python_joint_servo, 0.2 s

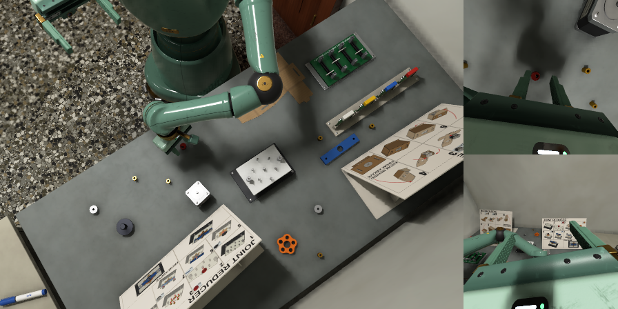R joints 111 44 -49 135 -131 70 20, 440 -32 519, 60 79 -14, 79 -57 22, 110. L joints 93 24 -93 94 -146 110 97, 542 117 54, 10 18 -98, 87 -48 1, 39. Torso joints 204. Base. Camera 806 327 1241, -22 -4 -98, -18 98 0
right.servo_j([1.940, 0.773, -0.849, 2.361, -2.293, 1.221, 0.358])
right.gripper.move(0.110)
left.servo_j([1.630, 0.418, -1.631, 1.647, -2.542, 1.926, 1.698])
left.gripper.move(0.039)
torso.move(0.204)
base.move(0.000, 0.000, 0.000)

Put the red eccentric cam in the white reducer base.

right.servo_j([1.942, 0.773, -0.849, 2.361, -2.293, 1.222, 0.358])
left.servo_j([1.614, 0.417, -1.637, 1.678, -2.555, 1.951, 1.761])
